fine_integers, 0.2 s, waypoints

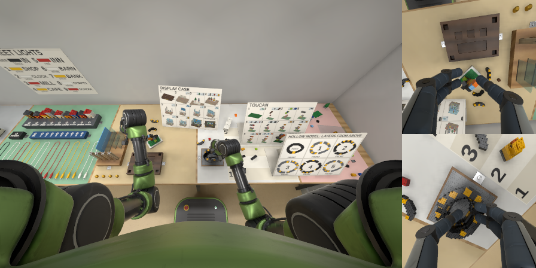R 415 -95 64, -2 -2 -100, -79 -62 3, 21, tips 0 -20 145, 12 19 145, -12 18 145. L 451 342 192, -1 0 -100, 21 98 -1, 25, tips 0 22 146, 12 -20 147, -12 -21 147. Base. Head 0 59. Camera 95 0 855, 52 0 -86, 0 -100 0
41515,-9463,6384,28003,-13645,-100,2097,0,-1965,14548,1151,1878,14520,-1152,1805,14505,45051,34191,19199,-3294,-31195,82,2490,0,2162,14596,1151,-2007,14663,-1152,-2069,14712,0,0,0,7,10297

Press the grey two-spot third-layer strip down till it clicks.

41498,-9451,5463,28054,-13663,-144,2109,0,-1973,14544,1151,1823,14688,-1152,1814,14679,45165,34201,19167,-3292,-31167,84,2533,0,2232,14594,1151,-2059,14704,-1152,-2078,14706,15,11,5,-1,10297
